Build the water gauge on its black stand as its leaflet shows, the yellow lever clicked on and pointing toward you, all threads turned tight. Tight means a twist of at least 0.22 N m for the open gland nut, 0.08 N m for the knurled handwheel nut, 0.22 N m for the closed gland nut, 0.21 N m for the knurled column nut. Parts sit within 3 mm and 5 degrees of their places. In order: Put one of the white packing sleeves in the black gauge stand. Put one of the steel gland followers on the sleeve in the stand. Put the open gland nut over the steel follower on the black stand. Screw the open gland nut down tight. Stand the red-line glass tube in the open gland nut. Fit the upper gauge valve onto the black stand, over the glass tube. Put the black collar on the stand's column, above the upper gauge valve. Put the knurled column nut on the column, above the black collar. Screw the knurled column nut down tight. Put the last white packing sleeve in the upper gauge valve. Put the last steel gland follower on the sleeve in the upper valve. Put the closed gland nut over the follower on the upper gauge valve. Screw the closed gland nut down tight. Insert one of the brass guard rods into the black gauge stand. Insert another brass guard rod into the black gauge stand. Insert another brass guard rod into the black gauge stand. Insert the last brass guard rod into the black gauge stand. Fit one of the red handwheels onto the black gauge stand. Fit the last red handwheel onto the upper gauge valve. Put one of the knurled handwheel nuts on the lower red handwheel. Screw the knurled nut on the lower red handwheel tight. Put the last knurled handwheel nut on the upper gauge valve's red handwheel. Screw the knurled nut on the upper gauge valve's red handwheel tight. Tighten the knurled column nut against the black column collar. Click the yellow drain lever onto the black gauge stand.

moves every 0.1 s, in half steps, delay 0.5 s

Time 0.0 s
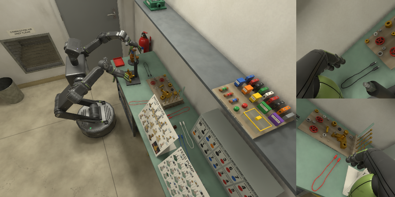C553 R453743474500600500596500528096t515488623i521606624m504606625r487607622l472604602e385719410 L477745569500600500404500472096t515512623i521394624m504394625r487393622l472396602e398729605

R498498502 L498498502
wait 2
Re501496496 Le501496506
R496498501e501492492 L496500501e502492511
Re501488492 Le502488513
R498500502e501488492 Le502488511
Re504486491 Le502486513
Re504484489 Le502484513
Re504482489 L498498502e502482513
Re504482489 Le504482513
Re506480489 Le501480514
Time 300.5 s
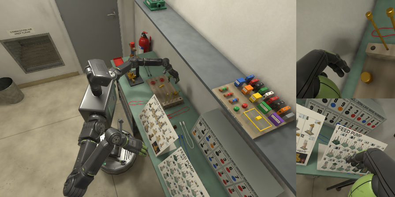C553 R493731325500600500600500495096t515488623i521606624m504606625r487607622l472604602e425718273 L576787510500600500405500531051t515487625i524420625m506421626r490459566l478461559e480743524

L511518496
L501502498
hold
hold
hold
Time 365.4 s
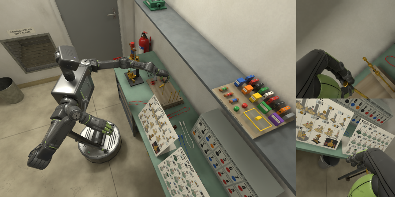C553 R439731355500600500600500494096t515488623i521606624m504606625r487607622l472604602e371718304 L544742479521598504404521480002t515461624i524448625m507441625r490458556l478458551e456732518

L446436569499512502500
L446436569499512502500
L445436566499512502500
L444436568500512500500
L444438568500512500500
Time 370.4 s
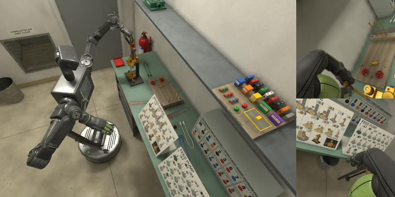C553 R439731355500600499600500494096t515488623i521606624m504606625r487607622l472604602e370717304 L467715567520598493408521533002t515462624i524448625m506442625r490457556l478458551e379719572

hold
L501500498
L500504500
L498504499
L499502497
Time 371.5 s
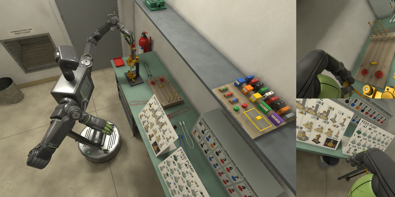C553 R439731356500600500600500494096t515488623i521606624m504606625r487607622l472604602e370717304 L467716566520598492408521533002t515462624i524448625m506442625r490457556l478458551e378719572

hold
hold
hold
L505506503496500503500
L510516507495500506500
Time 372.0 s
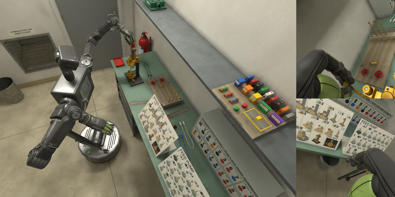C553 R439731355500600500600500494096t515488623i521606624m504606625r487607622l472604602e370717304 L467717567520598493408521533002t515462624i524448625m506442625r490457556l478458551e377719572

L508526506496500504500
L504532502
L498538499
L496544498
L496548498
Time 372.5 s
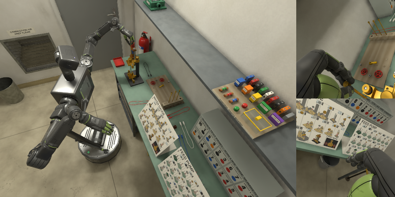C553 R439731355500600500600500494096t515488623i521606624m504606625r487607622l472604602e370717304 L468719567518598491408520532002t515462624i524448625m506442625r490457556l478458551e378719572

L499550497
L501550498
L500548500
L499542497
L499534497
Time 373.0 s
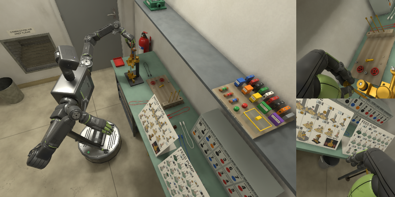C553 R439731355500600500600500494096t515488623i521606624m504606625r487607622l472604602e370717304 L469730568517598490407519532002t515462624i524448625m506442625r490457556l478458551e371718571

L499524497
L500516500
L500508500
hold
hold
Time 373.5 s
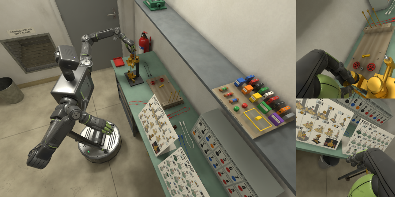C553 R439731356500600500600500494096t515488623i521606624m504606625r487607622l472604602e370717304 L469743568517598489407519532002t515462624i524448625m506442625r490457556l478458551e367717570

hold
hold
hold
L499502497
L499508497
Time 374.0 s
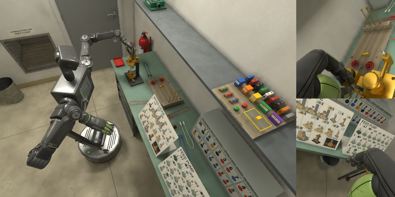C553 R439731356500600499600500494096t515488623i521606624m504606625r487607622l472604602e370717304 L469747568517598489407519532002t515462624i524448625m506442625r490457556l478458551e367717570

L498516499
L500522500498500499500
L498526499
L498530499499500497500
L498530499
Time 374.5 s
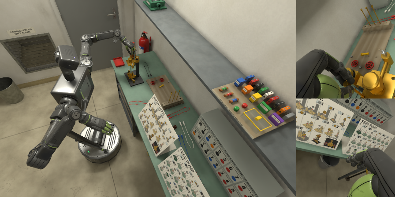C553 R439731355500600499600500494096t515488623i521606624m504606625r487607622l472604602e370717304 L469747568517598489407519532002t515462624i524448625m506442625r490457556l478458551e366717570

L498528499498500499500
L500522500
L500514500
L501506498
Lt498487495
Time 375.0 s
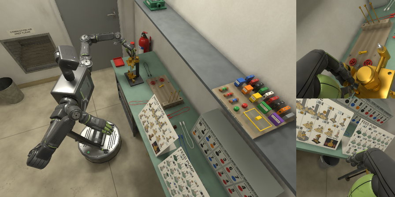C553 R439731356500600500600500494096t515488623i521606624m504606625r487607622l472604602e370717304 L468755568518598488408521532002t515462624i524448625m506442625r490457556l478458551e365717570

hold
hold
L498504499
L500508500499500497500
L500508500
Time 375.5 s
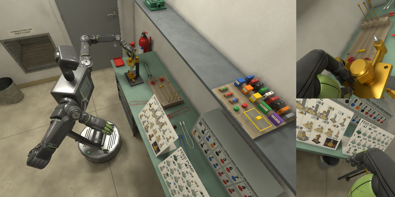C553 R439731356500600500600500494096t515488623i521606624m504606625r487607622l472604602e370717304 L468760568518598488408521532002t515462624i524448625m506442625r490457556l478458551e365718570

L500506500
L501504498
hold
hold
L501504498t500484494m500513493
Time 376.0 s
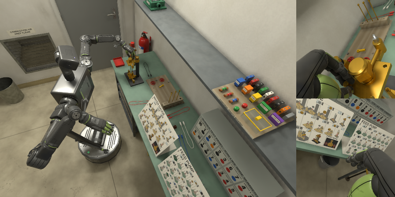C553 R439731355500600500600500494096t515488623i521606624m504606625r487607622l472604602e370717304 L468761568519597487408522532002t514462624i524448625m506442625r490457556l478458551e364718570

L501506498t500482494i499503499m500514493
Lt500481493
Lt500482493m499515492
Lm498514492
hold
Lt500486495i499502499m499511495
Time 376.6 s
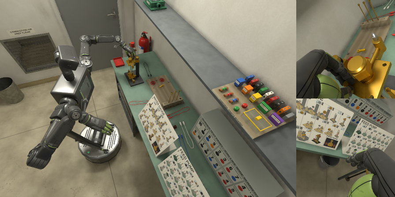C553 R439731355500600500600500494096t515488623i521606624m504606625r487607622l472604602e370717304 L468762568519597487408522531002t514462624i524448625m506441625r490457556l478458551e364718570

Lt500496499i500501500m501504499
Lt500502500i500499500m502499500
Lt500504500i500497500m501497500
Lt500506500i500495500m501495500
Lt501507501i501490500m500496500r500501502l501502502
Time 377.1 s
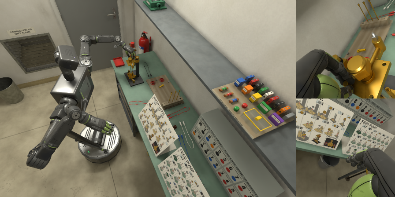C553 R439731355500600500600500494096t515488623i521606624m504606625r487607622l472604602e370717304 L468762568519597487408522532001t514461624i524448625m505441625r490457556l478458551e364718570

Lt501508501i500490500r500502506l500501503
Lt501508502i500494500m499502500r500501505l501502506
Lt501509502i500499500m499503500r500501503l500501504
L499498497t501505501i499500500m499501499r500501505l501501505
L498490499t501505501i500502500m500501499r500501505
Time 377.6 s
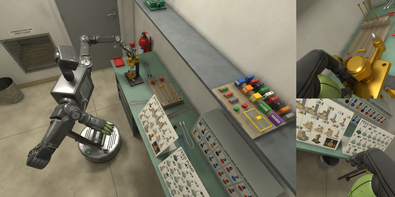C553 R439731355500600500600500494096t515488623i521606624m504606625r487607622l472604602e370717304 L468762568519597487408522532008t514463623i524444625m507436626r490457556l478458551e365718570

L500480500t500504501m500501500
L500472500t500501500l500500501
L501476498t500499500
L499482497
hold
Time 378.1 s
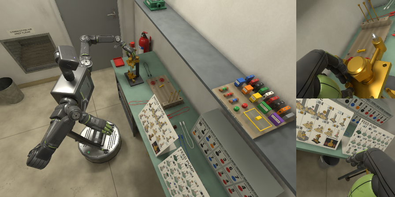C553 R439731355500600500600500494096t515488623i521606624m504606625r487607622l472604602e370717304 L469761568519597487408522532015t515468624i524437625m506438625r490460563l479461558e364718570

hold
L500498500
hold
hold
hold
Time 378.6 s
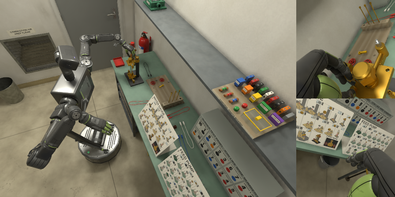C553 R439731355500600500600500494096t515488623i521606624m504606625r487607622l472604602e370717304 L468756568519597487408522532015t515469624i524438625m506439625r490460566l479461559e364718570

L501484498t500503500i500497500m500497500
L501468498
L499452497m500497500
L499444497
L501450498
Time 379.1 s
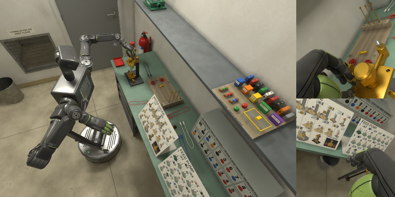C553 R439731355500600499600500494096t515488623i521606624m504606625r487607622l472604602e370717304 L468756568519597487408522532015t515468624i524438625m506439625r490460566l479461559e364718570

L501466498
L501482498
hold
L498498499
hold
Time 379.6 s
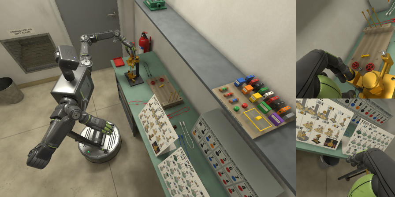C553 R439731355500600500600500494096t515488623i521606624m504606625r487607622l472604602e370717304 L468745568519597487408522532020t515471624i524436625m506435625r490460566l479461559e366717570

B500499500
B504491501
B511478501
B517465502
B521457502
B521457502
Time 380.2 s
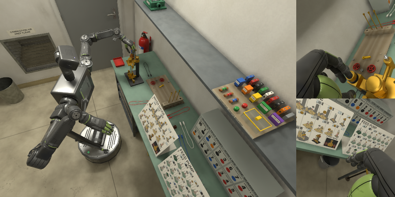C553 R439731355500600499600500494096t515488623i521606624m504606625r487607622l472604602e370717304 L468743568519597487408522532020t515471624i524436625m506435625r490460566l479461559e366717570

B518464502
B510478502
L492504521497498501500
hold
L492504516498500499500
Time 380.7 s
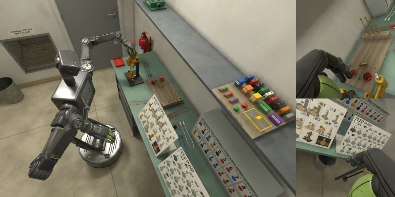C553 R448732336500600500600500495096t515488623i521606624m504606625r487607622l472604602e380719285 L476742548519597488408522531021t515471624i524436625m506435625r490460566l479461559e373717551

L501500498
hold
hold
hold
hold
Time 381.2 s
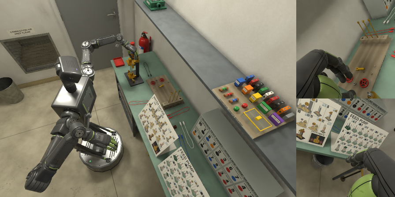C553 R448730333500600499600499495096t515488623i521606624m504606625r487607622l472604602e381716280 L476743547519597487407522530021t515471624i524436625m506435625r490460566l479461559e375717546

hold
hold
L517502488502498501500
L540506471504496500500
L560510452507496499500
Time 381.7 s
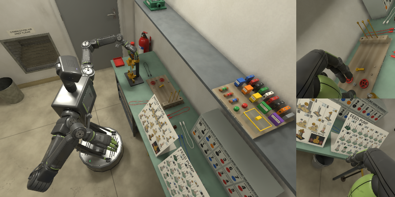C553 R450731331500600500600500495096t515488623i521606624m504606625r487607622l472604602e382717280 L477742544519597488407522530021t515471624i524436625m506435625r490460566l479461559e375717546

L571514440507494499500
L575516432506492501500
L572514433507492499500
L572514433507492499500
L571514435507492499500
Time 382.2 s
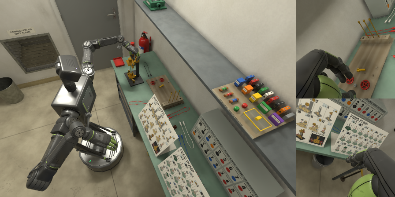C553 R449731332500600499600500495096t515488623i521606624m504606625r487607622l472604602e382717280 L484744540519598490407521529021t515471624i524436625m506435625r490460566l479461559e380718547

L574516434509492500500
L574516434509492500500
L571514435509492500500
L570512437507492499500e592524464
L569514434507492499500e589520458
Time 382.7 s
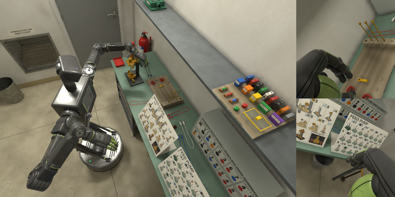C553 R450731332500600499600500495096t515488623i521606624m504606625r487607622l472604602e382717280 L505749522519598498405519523021t515471624i524436625m506435625r490460566l479461559e402725547

L569514434509492500500e588516450
L569514434508492502500e584512444
L571514435506492501500
L570514437507492499500
L568514436509492500500
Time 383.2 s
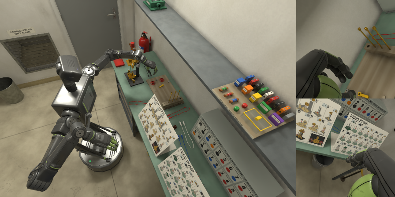C553 R450731332500600499600500495096t515488623i521606624m504606625r487607622l472604602e382717280 L525754504518598506403517517021t515471624i524436625m506435625r490460566l479461559e428734538

L568514436509492500500
L571514435507494499500
L571514435507494499500
L568514440506492501500
L553512453506494501500
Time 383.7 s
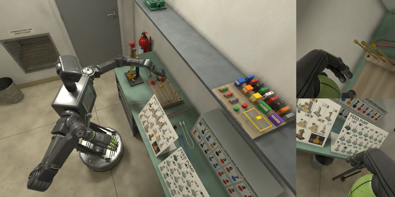C553 R450731332500600500600500495096t515488623i521606624m504606625r487607622l472604602e382717280 L545758486515598514402514511021t515471624i524436625m506435625r490460566l479461559e450736520

L536506469504496500500
L515502488
hold
hold
hold
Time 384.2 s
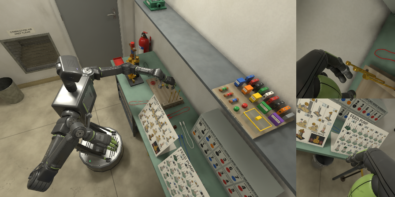C553 R450731331500600500600500495096t515488623i521606624m504606625r487607622l472604602e382718280 L563762470513597521401512505021t515471624i524436625m506435625r490460566l479461559e466734494

hold
hold
L499500502
hold
hold
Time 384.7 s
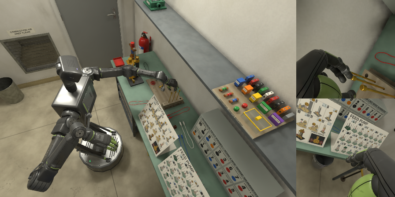C553 R450731332500600500600500495096t515488623i521606624m504606625r487607622l472604602e382718280 L566763468513597522401512504021t515471624i524436625m506435625r490460566l479461559e467733490

hold
L496508503
L497522501
L498536499501500498500
L498542499
L497536501
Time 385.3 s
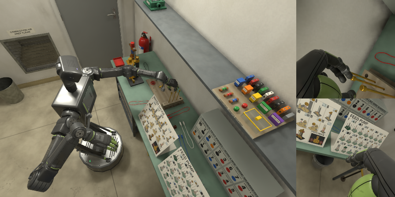C553 R450731331500600500600500495096t515488623i521606624m504606625r487607622l472604602e382718280 L566763468513597522401512504021t515471624i524436625m506435625r490460566l479461559e467733490

L496524503
L496510503
hold
L499498502
Le501492498
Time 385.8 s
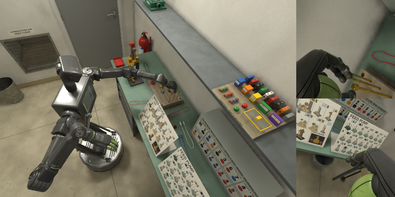C553 R450731331500600500600500495096t515488623i521606624m504606625r487607622l472604602e382718280 L566772467513597522401512504021t515471624i524436625m506435625r490460566l479461559e466738490

hold
L496496503
hold
Lt500495500i500505500m500505500
hold
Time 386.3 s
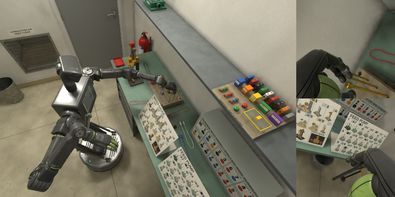C553 R450731331500600500600500495096t515488623i521606624m504606625r487607622l472604602e382718280 L566774467513597522401512504021t515471624i524436625m506435625r490460566l479461559e466738490

Li500505500m500505500
Lt500496500i500505500m500505500
Lt500497500i500505500m500505500
Lt500497500i500505500m500505500
Lt499500500i499501500m500501500
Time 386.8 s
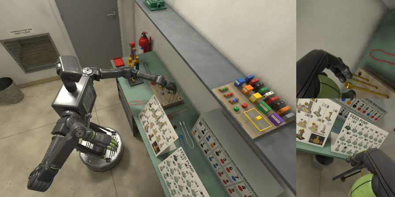C553 R450731331500600500600500495096t515488623i521606624m504606625r487607622l472604602e382718280 L566774467513597522401513504017t515469624i524438625m506437625r490460566l479461559e466738491

Lt500492498i499503499m500503498r500500499l500500499
Lt501484494i498506497m499506496r500500497l500500497
Lt503479492i498509496m499509495l501500497
Li498509496r500500497
L497492501t502482493i498511496m500510496r500500497l501499498
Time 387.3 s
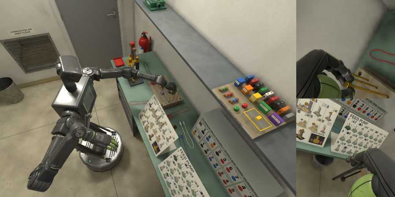C553 R450731331500600500600500495096t515488623i521606624m504606625r487607622l472604602e382718280 L566774467513597522401513504007t515466625i524444626m507444626r490460566l479461559e466738491

L497484501l501499498
L497472501r500500497l500500498
L496464503r500500497l500500498
L498452504
L498446504r500499497l500499498
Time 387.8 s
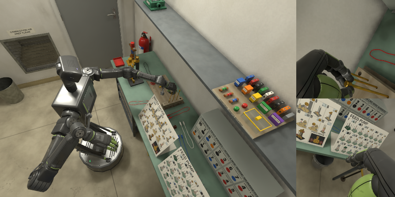C553 R450731331500600500600500495096t515488623i521606624m504606625r487607622l472604602e382718280 L566774467513597522401512504003t515462623i524443625m506444625r490460563l479461556e466738491

L497444501
L497450501
L497468501r500499499l500499499
hold
hold
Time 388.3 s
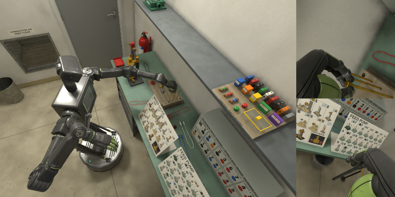C553 R450731331500600500600500495096t515488623i521606624m504606625r487607622l472604602e382718280 L566765467513597522401513504003t516463624i524444625m507445625r490460559l479460553e467733490

Lr499499499
hold
hold
hold
L496498504
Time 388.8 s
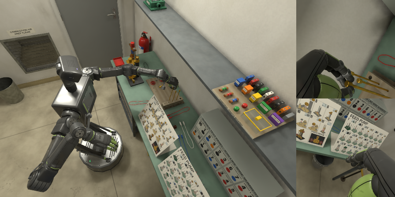C553 R450731331500600500600500495096t515488623i521606624m504606625r487607622l472604602e382718280 L566757467513597522401513504003t516463624i524444625m507445625r490459557l478458552e467730489

hold
hold
L497496501
hold
L488492510
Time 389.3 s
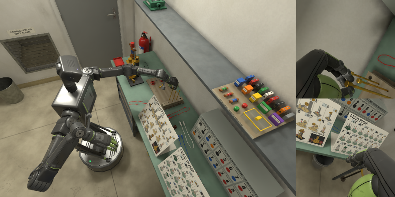C553 R450731331500600500600500495096t515488623i521606624m504606625r487607622l472604602e382718280 L566757467513597522401513504003t516463624i524444625m507445625r489458556l478458551e467730490

L474486525500498500500
L458478544498494499500
L442470558497494501500
L433466567499494502500e462494579
L432464568500492500500
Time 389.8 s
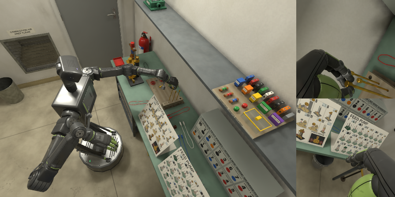C553 R450731331500600500600500495096t515488623i521606624m504606625r487607622l472604602e382718280 L566757468513597522401513504003t516463624i524444625m507445625r489458556l478458551e467730491

L433462567498492499500
L433464565497492501500
L433464567499492502500
L433464567499492502500
L433464567498492499500
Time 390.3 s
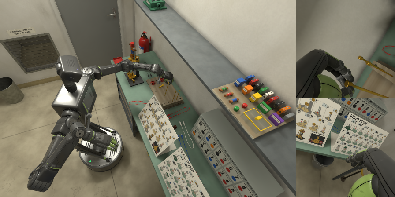C553 R450731332500600500600500495096t515488623i521606624m504606625r487607622l472604602e382718280 L552750481513597522401513499003t516463624i524444625m507445625r489458556l478458551e458730511

L433464567498494499500
L433464567499494502500
L433462565499492502500
L432464564500492500500
L432464564500492500500
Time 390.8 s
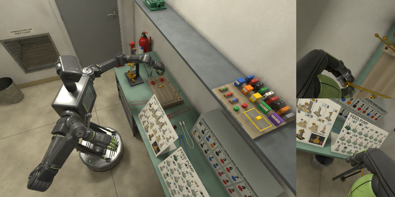C553 R450731332500600500600500495096t515488623i521606624m504606625r487607622l472604602e382718280 L534741499511597522401513492003t516463624i524444625m507445625r489458556l478458551e444729527

L433464565498492499500
L433464565498494499500
L433464567499494502500
L432462564499492502500
L433464562500492500500
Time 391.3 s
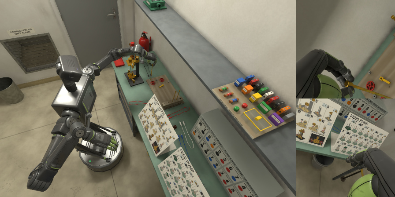C553 R450731332500600500600500495096t515488623i521606624m504606625r487607622l472604602e382717280 L516732518510597522402514485003t516463624i524444625m507445625r489458556l478458551e429726538

L432464564500492500500
L433464565498492499500
L433464565498492499500
L441468555500494500500
L457476541500496500500
